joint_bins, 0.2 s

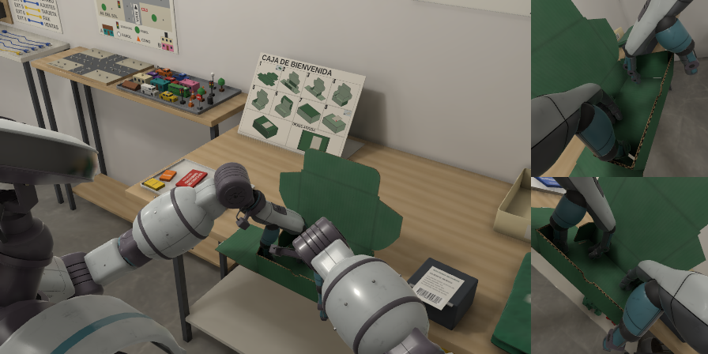R joints 93 50 -70 118 40 -77 54, 719 -155 29, 1 -9 -100, 98 18 0, 108, tips 21 -5 153, 30 121 154, 9 126 155. L joints 70 20 -34 104 40 -84 3, 764 9 23, 2 -1 -100, -76 65 -2, 48, tips 21 -23 153, 30 -91 154, 6 -92 154. Torso joints 367. Base. Camera -98 -578 898, 68 51 -52, 60 -80 -1

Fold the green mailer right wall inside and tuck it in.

128 131 129 128 129 130 126 231 128 128 128 128 128 128 128 128 128 128 128 128 128 128 128 128 115 128 128 128 128 128 128 128 128 128 128 128 128 128
